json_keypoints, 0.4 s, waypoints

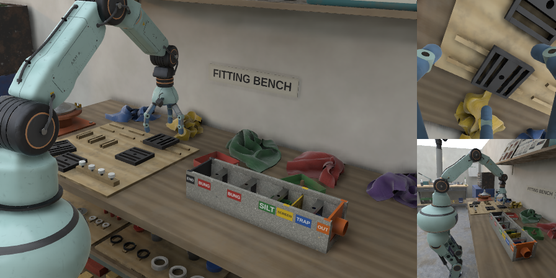R 566 92 103, 1 -1 -100, 2 100 -1, 119, tips 0 -67 147, 58 33 147, -58 34 147. Base. Camera -472 -834 616, 76 54 -37, 59 -81 2
{"arm": {"points": [565.4, 93.3, 223.3, 565.1, 23.2, 103.8, 567.4, 161.7, 102.9], "thumb": [0.0, -67.5, 146.6], "index": [58.3, 33.4, 146.5], "middle": [-58.2, 33.6, 146.6]}, "base": [0.0, 0.0, 0.000]}

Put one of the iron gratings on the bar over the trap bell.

{"arm": {"points": [593.5, 149.5, 192.5, 592.8, 80.0, 72.5, 596.3, 219.1, 72.6], "thumb": [0.0, -67.7, 146.5], "index": [58.8, 33.6, 146.3], "middle": [-58.3, 33.9, 146.5]}, "base": [-0.1, -0.5, 0.000]}
